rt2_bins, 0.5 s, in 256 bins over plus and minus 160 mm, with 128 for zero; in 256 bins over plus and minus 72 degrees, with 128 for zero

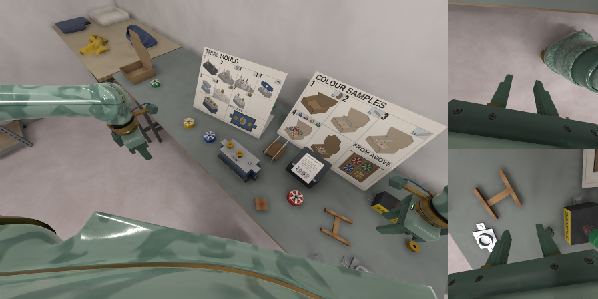R 288 -436 114, -1 1 -100, 83 -56 -1, 45. L 353 332 170, 0 0 -100, -70 -71 0, 39. Base. Camera 119 14 613, 55 11 -83, 19 -98 0

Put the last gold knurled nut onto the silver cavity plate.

0 111 37 114 127 128 124 150 128 128 128 128 128 128 165 128 128 128
